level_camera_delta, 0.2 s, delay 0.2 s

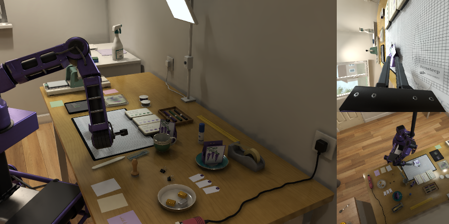R -269 653 1233, -14 34 93, 5 94 -34, 13. Camera 710, 0 41 91, 100 -1 0

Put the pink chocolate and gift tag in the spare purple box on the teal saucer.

R499518523
